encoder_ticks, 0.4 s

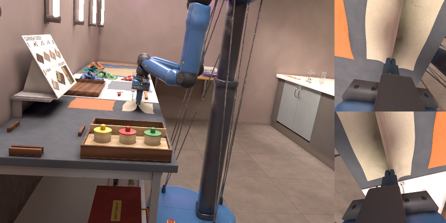R joints -10 -13 114 0 -98 -88, 365 -166 902, 6 1 -100, 99 14 6, 2. L joints -42 -3 105 -3 -99 -40, 342 -8 902, 7 0 -100, -99 -14 -7, 2. Torso joints 795. Base. Camera 115 1556 1286, 4 -97 -26, -99 -7 10
1935,1905,3348,2048,932,1047,2,1567,2010,3245,2017,920,1590,2,795,0,0,2048

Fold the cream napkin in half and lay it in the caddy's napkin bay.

1932,1864,3479,2044,922,1046,2,1523,1995,3357,1948,865,1611,3,796,0,0,2048
